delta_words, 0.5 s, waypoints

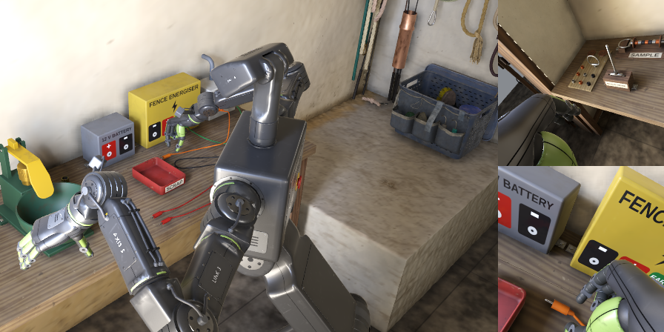R -176 1135 1832, -15 97 -16, -71 0 70, 15, tips 15 26 125, 15 68 126, 7 43 74, -10 41 65, -21 39 60. L -318 858 948, -1 98 17, 99 -1 13, 96, tips 15 12 123, 21 -106 124, 4 -106 125, -13 -107 122, -28 -104 102. Base. Camera 1181, 4 55 84, 100 -8 0

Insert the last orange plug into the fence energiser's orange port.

R left 16 down 31 near 4 tipaway 0 open 1t500500500i500500500m500500499r500500500l501500500 L left 1 tipaway 0 B500500500
